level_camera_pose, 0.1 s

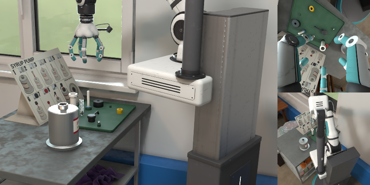R -214 392 1789, 1 100 0, -64 0 -76, 100, tips 0 -63 147, 53 -17 147, 33 45 147, -33 45 147, -53 -18 147. Base. Camera 692, 1 29 96, 100 -2 0
R446598697501600500436500424100t500500500i500500500m500500500r500500500l500500500 B500500500

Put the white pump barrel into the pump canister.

R438608696500600500436500424082t500508500i489504500m493491500r507491500l511504500
